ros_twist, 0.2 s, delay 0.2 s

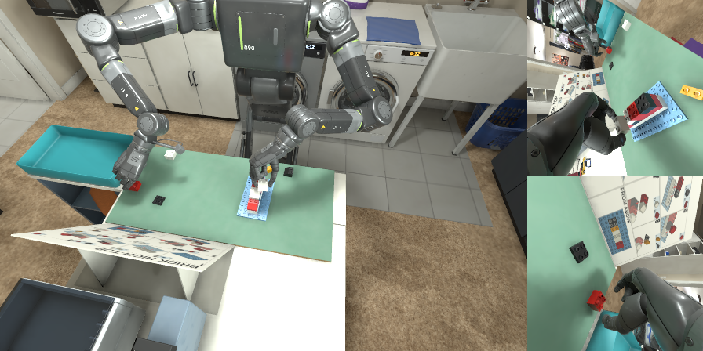R 520 -367 64, 0 -59 -81, 100 0 0, 31, tips 15 15 125, 15 78 125, 7 43 74, -10 41 66, -21 39 59. L 492 80 114, 48 7 -87, -15 99 0, 15, tips 15 -26 124, 15 -67 125, 7 -45 63, -10 -43 56, -22 -41 51. Base. Camera 930 170 781, -57 -11 -81, -18 98 -1

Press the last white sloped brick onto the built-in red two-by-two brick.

right_twist: {linear: {x: 0.000, y: 0.000, z: 0.000}, angular: {x: 0.00, y: 0.00, z: 0.00}}
right_gripper: {position: 0.031}
right_thumb: {thumb_x: 0.000, thumb_y: 0.000, thumb_z: 0.000}
right_index: {index_x: 0.000, index_y: 0.000, index_z: 0.000}
right_middle: {middle_x: 0.000, middle_y: 0.000, middle_z: 0.000}
right_ring: {ring_x: 0.000, ring_y: 0.000, ring_z: 0.000}
right_little: {little_x: 0.000, little_y: 0.000, little_z: 0.000}
left_twist: {linear: {x: -0.035, y: -0.049, z: -0.013}, angular: {x: -0.03, y: -0.03, z: -0.23}}
left_gripper: {position: 0.000}
left_thumb: {thumb_x: 0.000, thumb_y: 0.000, thumb_z: 0.000}
left_index: {index_x: 0.000, index_y: 0.000, index_z: 0.000}
left_middle: {middle_x: 0.000, middle_y: 0.000, middle_z: 0.000}
left_ring: {ring_x: 0.000, ring_y: 0.000, ring_z: 0.000}
left_little: {little_x: 0.000, little_y: 0.000, little_z: 0.000}
cmd_vel: {linear: {x: 0.000, y: 0.000}, angular: {z: 0.00}}
